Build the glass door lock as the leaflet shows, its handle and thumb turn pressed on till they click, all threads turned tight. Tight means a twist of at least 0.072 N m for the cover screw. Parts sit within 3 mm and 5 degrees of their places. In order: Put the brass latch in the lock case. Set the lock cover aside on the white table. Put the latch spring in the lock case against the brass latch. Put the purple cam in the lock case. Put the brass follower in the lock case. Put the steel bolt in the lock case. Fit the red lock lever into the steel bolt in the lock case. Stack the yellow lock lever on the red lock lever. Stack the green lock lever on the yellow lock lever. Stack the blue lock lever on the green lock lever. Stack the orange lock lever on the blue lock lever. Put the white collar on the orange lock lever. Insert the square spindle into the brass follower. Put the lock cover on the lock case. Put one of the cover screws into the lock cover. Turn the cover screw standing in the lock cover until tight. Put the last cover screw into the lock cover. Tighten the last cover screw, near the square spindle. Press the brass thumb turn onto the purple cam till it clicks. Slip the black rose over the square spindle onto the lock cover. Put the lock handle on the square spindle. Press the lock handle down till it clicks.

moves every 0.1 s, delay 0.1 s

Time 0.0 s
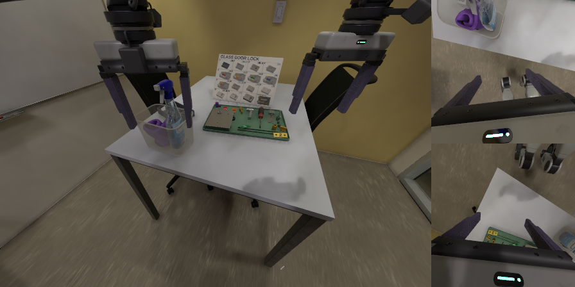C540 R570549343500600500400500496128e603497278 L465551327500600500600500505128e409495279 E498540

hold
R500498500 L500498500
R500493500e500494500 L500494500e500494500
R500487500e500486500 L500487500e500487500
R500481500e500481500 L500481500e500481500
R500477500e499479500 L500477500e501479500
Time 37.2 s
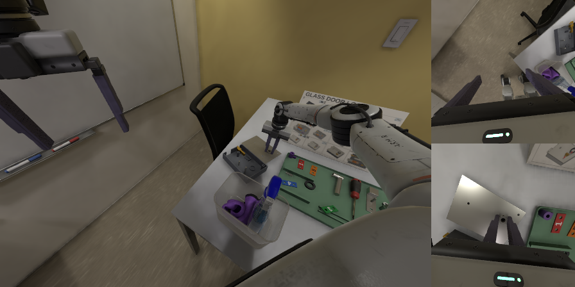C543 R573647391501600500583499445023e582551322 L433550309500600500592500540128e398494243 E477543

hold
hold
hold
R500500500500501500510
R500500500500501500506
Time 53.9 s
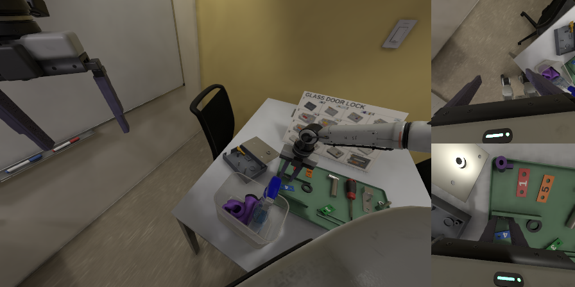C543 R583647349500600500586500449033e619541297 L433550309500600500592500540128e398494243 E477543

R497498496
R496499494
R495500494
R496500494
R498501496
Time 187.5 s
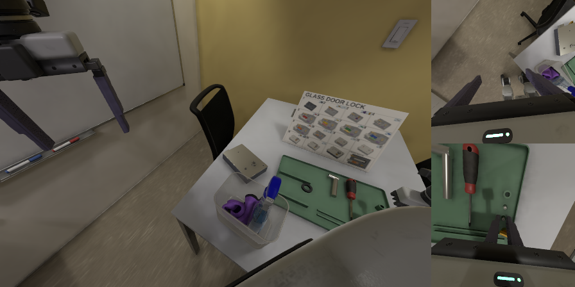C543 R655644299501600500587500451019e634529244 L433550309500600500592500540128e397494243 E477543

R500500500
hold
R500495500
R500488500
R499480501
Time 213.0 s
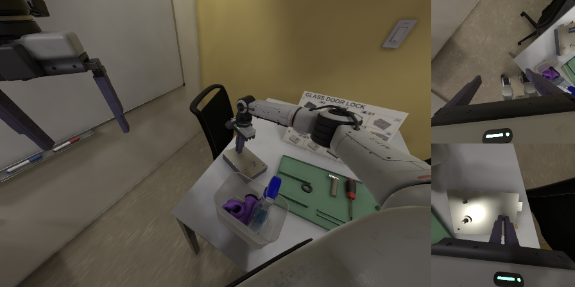C543 R529637383500600500461500592007e573555324 L433550309500600500592500540128e397495243 E477543

R500500500500556500500
R500500500500556500500
R500500500500555500500
R500500500500555500500
R500500500499555500500
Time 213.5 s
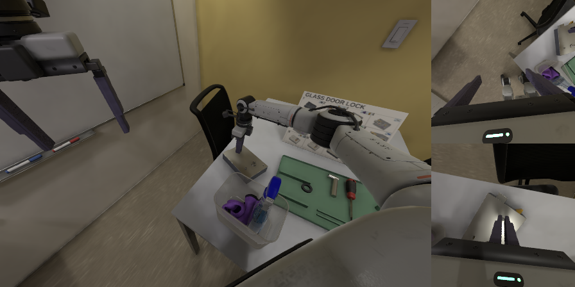C543 R529637383500600500560500580007e573555324 L433551309500600500592500540128e397495243 E477543

R500500500499556500500
R500500500500556500500
R500500500500555500500
R500500500500555500500
R500500500500556500500
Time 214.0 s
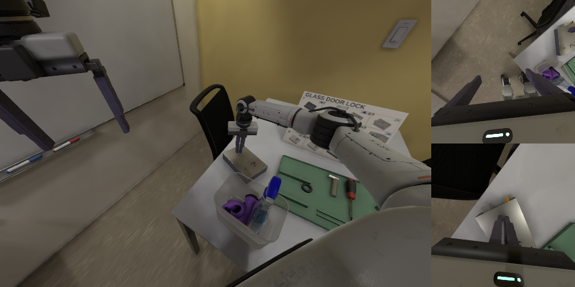C543 R529637383500600500599500489007e573556323 L433551309500600500592500540128e397495243 E477543

R500500500499556500500
R500500500499555500500
R500500500500555500500
R500500500500555499500
R500500500499556500500
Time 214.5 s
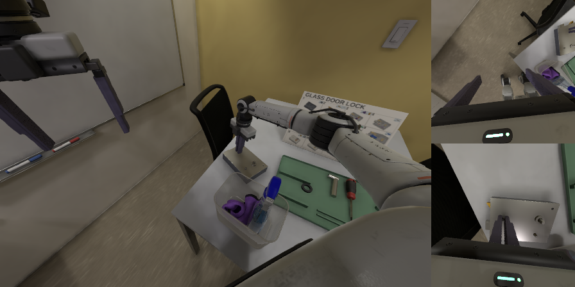C543 R529637383500600500541500409007e573557323 L433551309500600500592500540128e397495243 E477543

R500500500499556500500
R500500500500552500500
R500500500500532500500
R500500500500511500500
R500500500500502500500
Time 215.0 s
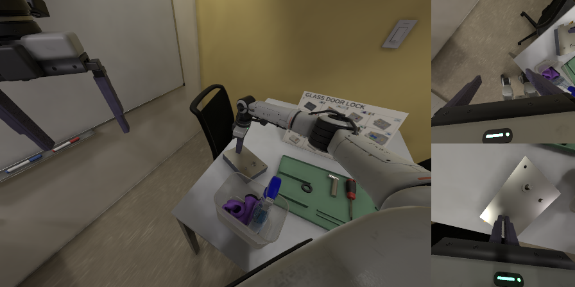C543 R529637383500600500455500411007e573558323 L433551309500600500592500540128e397495243 E477543

hold
hold
R500500500500500500510
R500500500500500500506
hold
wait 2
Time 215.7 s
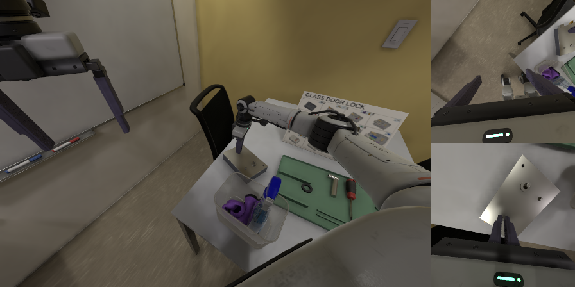C543 R529637383500600500453500412013e573558323 L433551309500600500592500540128e397495243 E477543

hold
R500500500500496500500
R500500500500477500500
R500500500500456500500
R500500500500446500500
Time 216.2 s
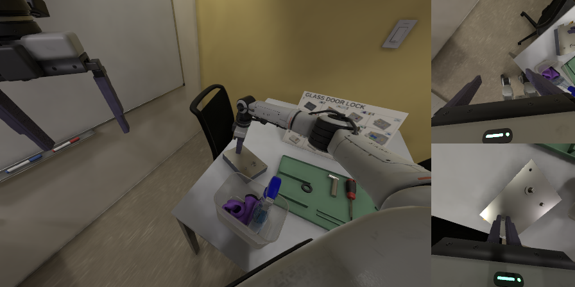C543 R529637383500600500475500403013e573558323 L433551309500600500592500540128e397495243 E477543

R499500500500445500500
R500500500500445500500
R500500500501444500500
R500500500501444501500
R500500500500445500500
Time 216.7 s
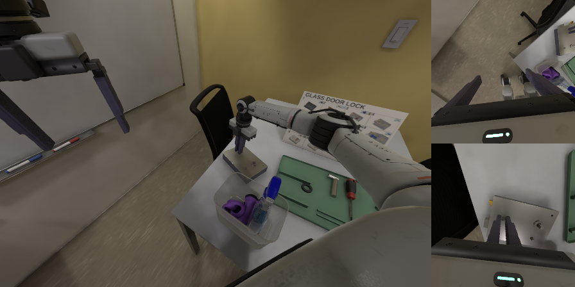C543 R529638383500600500571500429013e573557323 L433551309500600500592500540128e397495243 E477543

R500500500500445500500
R499500500500444500500
R500500500501444500500
R500500500501445500500
R501500500500445500500
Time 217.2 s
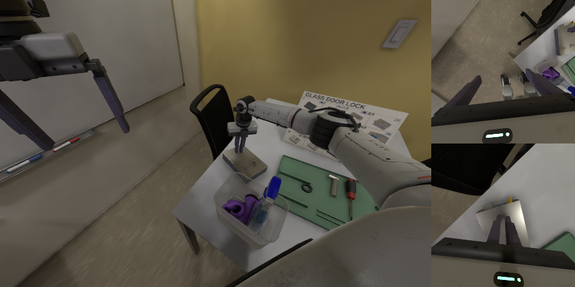C543 R529638383500600500597500525013e573556323 L433551309500600500592500540128e397495243 E477543

R500500500500445500500
R500500500500445500500
R500500500500444500500
R500500500500444500500
R500500500500445500500
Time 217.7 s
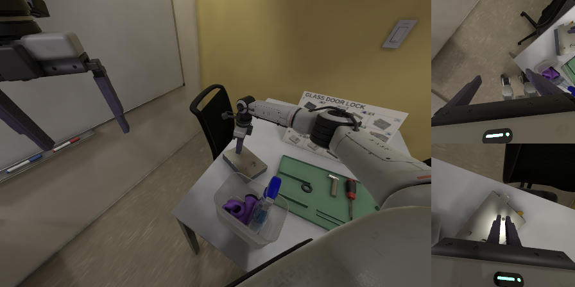C543 R529638383500600500528500596013e573556324 L433551309500600500592500540128e397495243 E477543

R500500500500445500500
R500500500500444501500
R500500500500444501500
R500500500500445500500
R500500500500445500500
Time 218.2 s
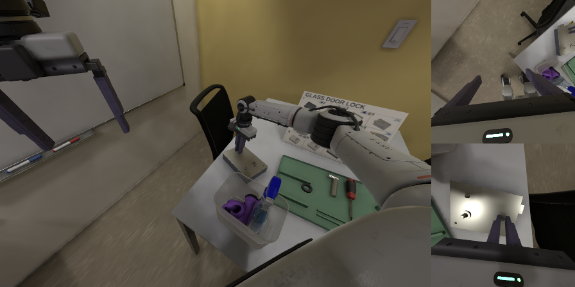C543 R529638383499600500431500573013e573555324 L433551309500600500592500540128e397495243 E477543

R500500500500445500500
R500500500501444500500
R500500500501448500487
R500500500500468500500
R500500500500489500500
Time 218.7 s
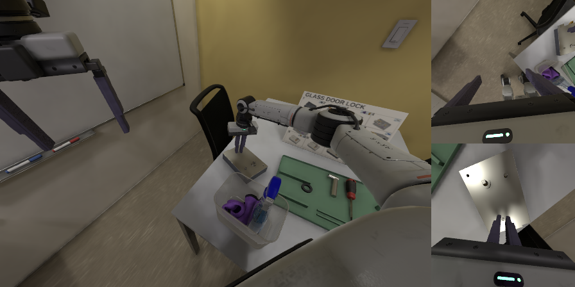C543 R529638383500600500401500484013e573555324 L433551309500600500592500540128e397495243 E477543

R500500500500498500500
hold
hold
R500500500500504500500
R500500500500523500500
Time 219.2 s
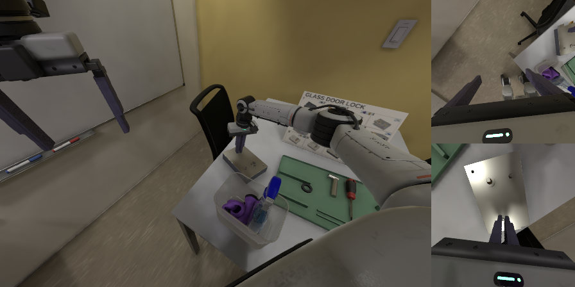C543 R529638383500600500402500480007e573555324 L433551309500600500592500540128e397495243 E477543

R500500500500544500500
R500500500500554500500e500497501
R500500500500555500500
R500500500499555500500
R500500500499555500500
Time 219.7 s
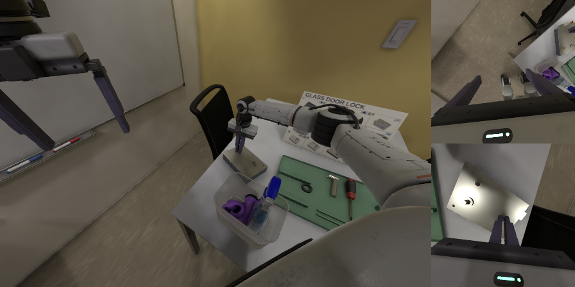C543 R529638383500600500420500560007e573554324 L433551309500600500592500540128e397495243 E477543

R500500500500556500500
R500500500500556500500
R500500500500555500500
R500500500500555500500
R500500500499556500500
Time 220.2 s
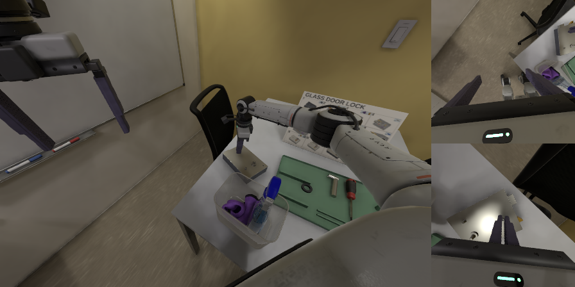C543 R529638383500600500512500599007e573555324 L433551309500600500592500540128e397495243 E477543

R500500500499556500500
R500500500500555500500
R500500500500555500500
R500500500500556500500
R500500500500556500500
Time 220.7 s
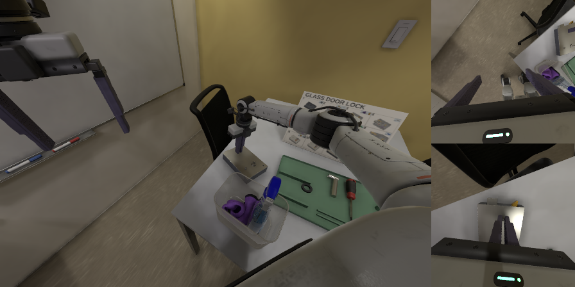C543 R529638383500600500592500540007e573556324 L433551309500600500592500540128e397495243 E477543

R500500500499555500500
R500500500499555500500
R500500500500555500500
R500501500500555500500
R500501500499556500500
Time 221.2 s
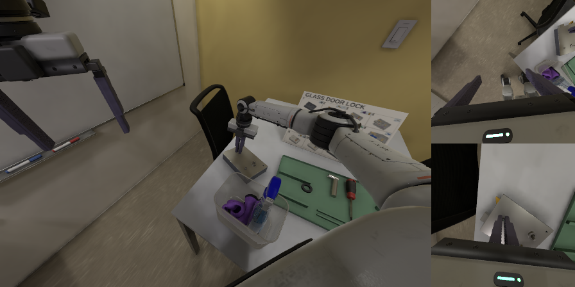C543 R529638383500600500581500442007e573557323 L433551309500600500592500540128e397495243 E477543

R500501500499556500500
R500501500499555500500
R500501500500555500500
R500501500499556499500
R500501500499552500500
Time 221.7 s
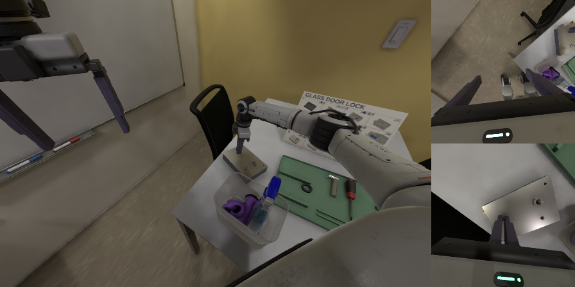C543 R529638383499600500491500400007e573558323 L433551309500600500592500540128e397495243 E477543

R500501500500532500500
R500501500500512500500
hold
hold
R500501500500499500510
R500501500500500500506
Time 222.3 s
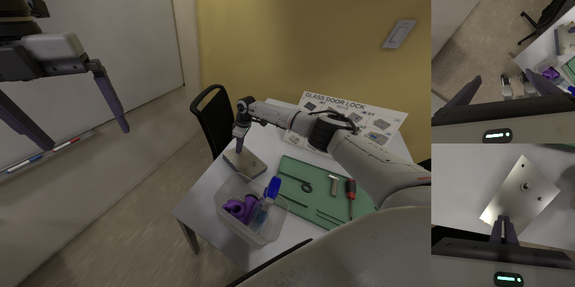C543 R529638383500600500453500412007e573558323 L433551309500600500592500540128e397495243 E477543

R500501500500500500500
hold
R499500500500496500500
R499499500500477500500
R500499500500456500500
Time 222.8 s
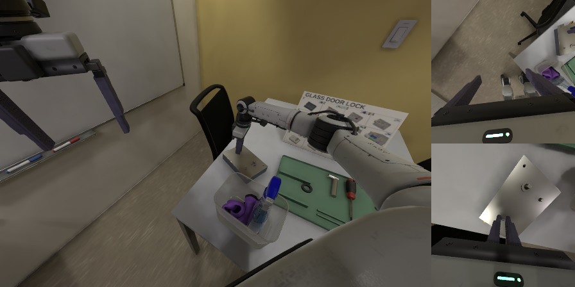C543 R529638383500600500459500409013e572558323 L433551309500600500592500540128e397495243 E477543

R500500500500446500500
R500500501501445500500
R500500501501445501500
R501499500500445500500
R500500500500444500500
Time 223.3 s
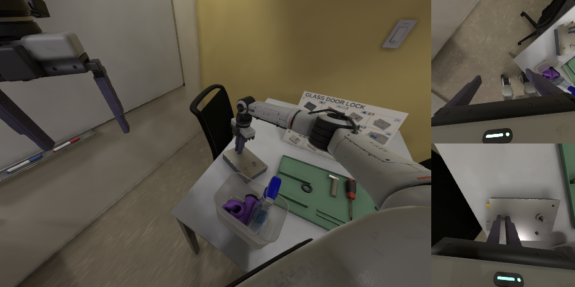C543 R529638383500600500554500416013e573558323 L433551309500600500592500540128e397495243 E477543

R499500500500444500500
R500500500501445500500
R500500500501445500500
R501500500500444500500
R500500500500444500500
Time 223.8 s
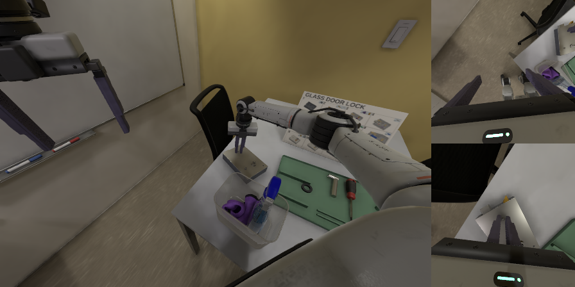C543 R529638383500600500600500504013e573557323 L433551309500600500592500540128e397495243 E477543

R500500500500445500500
R500500500500445501500
R500500500500445501500
R500500500500444500500
R500500500501444500500
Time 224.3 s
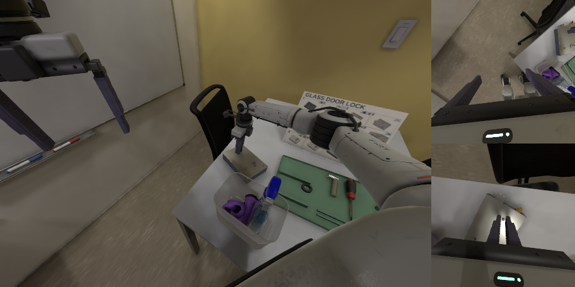C543 R529638383500600500547500588013e573556323 L433551309500600500592500540128e397495243 E477543

R500500500501445500500
R500500500500445500500
R500500500500444500500
R500500500500444500500
R500500500500445500500
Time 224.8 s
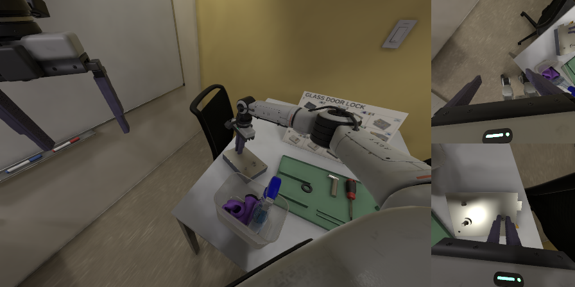C543 R529638383500600500448500585013e573555324 L433551309500600500592500540128e397495243 E477543

R500500500500445500500
R500500500500445500500
R500500500500444500500
R500500500501448500487
R500500500501468500500
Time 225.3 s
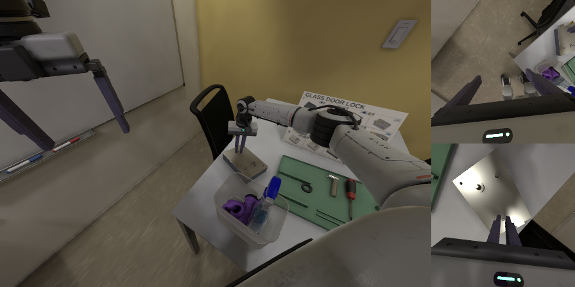C543 R529638383500600500400500499013e572555324 L433551309500600500592500540128e397495243 E477543

R500500500500488500500
hold
R500500500500504500500
R500500500500524500500
R500500500500544500500
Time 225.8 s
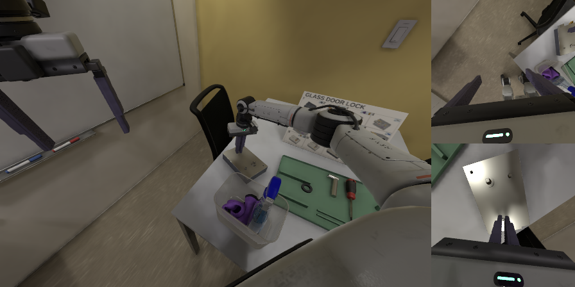C543 R529638383500600500401500486008e573555324 L433551309500600500592500540128e397495243 E477543

R500500500500554500500
R500500500499555500500e498499501
R500500500499555500500
R500500500500556500500
R500500500500556500500
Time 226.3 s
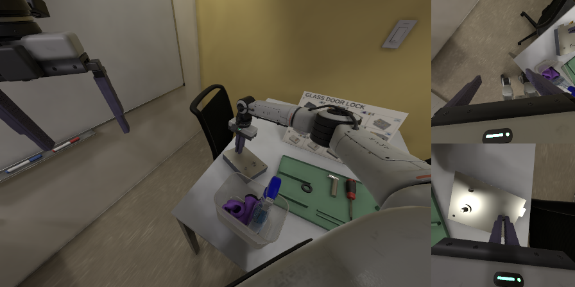C543 R529638383500600500435500576008e572555324 L433551309500600500592500540128e397495243 E477543

R500500500500555500500
R500500500500555500500
R500500500499556500500
R500500500499556500500
R500500500500555500500
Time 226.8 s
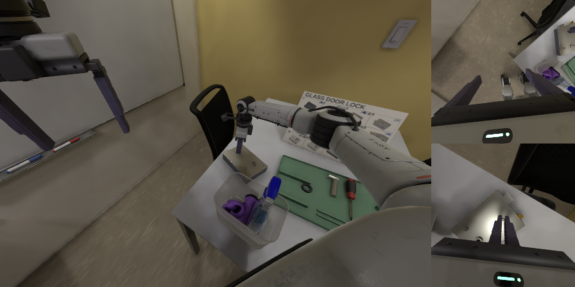C543 R529638383500600500533501595008e573555324 L433551309500600500592500540128e397495243 E477543

R500500500500555500500
R500500500500555500500
R500500500500556500500
R500500500499556500500
R500500500499555500500
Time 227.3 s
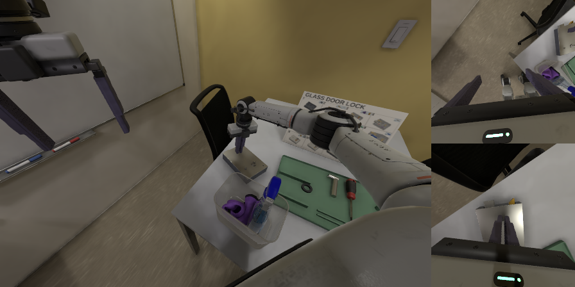C543 R529638383500600500598500520008e573556323 L433551309500600500592500540128e397495243 E477543

R500500500500555500500
R500500500500556500500
R500500500499556500500e499498501
R500501500499555500500
R500501500500555499500
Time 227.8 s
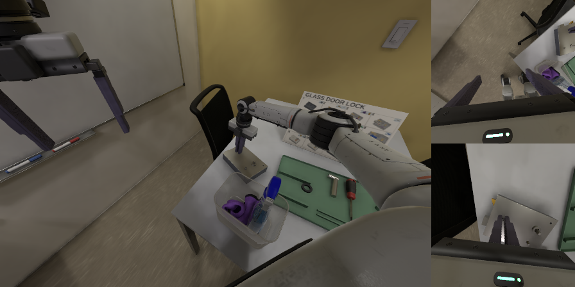C543 R529638383499600500567500426008e573557323 L433550309500600500592500540128e397494243 E477543

R500501500500555499500
R500501500499556500500
R500501500499556500500
R500501500500552500500
R500501500500532500500
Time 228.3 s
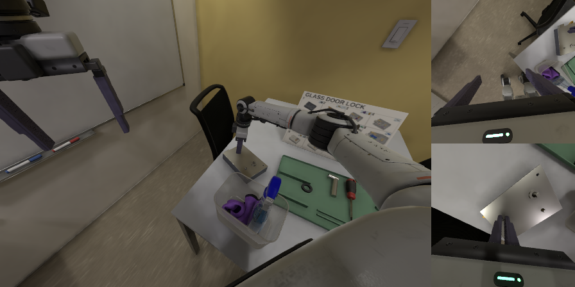C543 R529638383500600500471500404008e572557323 L433550309500600500592500540128e397494243 E477543

R500501500500511500500
hold
hold
R500501500500500500510
R500501500500500500506
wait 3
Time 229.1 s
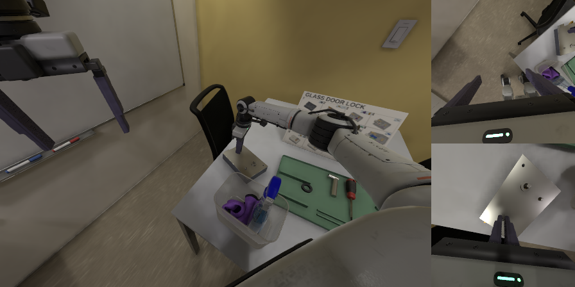C543 R529638383500600500453500412012e573558323 L433550309500600500592500540128e397495243 E477543

hold
R500500500500496500500
R500500500500477500500
R500500501500456500500
R500500501500447500500
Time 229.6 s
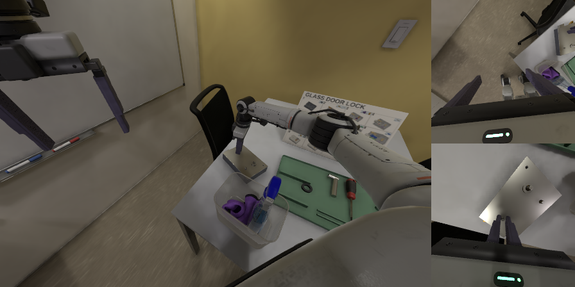C543 R529638383500600500466500406014e573558323 L433550309500600500592500540128e397495243 E477543

R499500500500445501500
R499500500500444501500
R500500500501444500500
R500500500501445500500
R501500500500445500500
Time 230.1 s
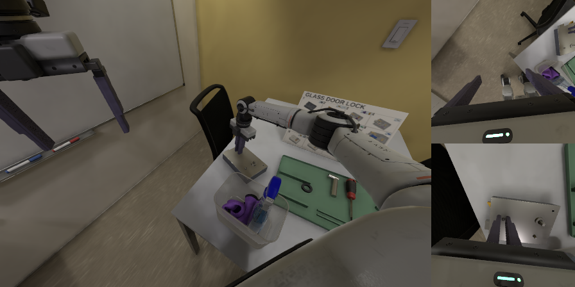C543 R529638383500600500563500422014e573557323 L433550309500600500592500540128e397494243 E477543

R500500500500444500500
R499500500501444500500
R500499500501445500500
R501499500500445500500
R500500500500445500500
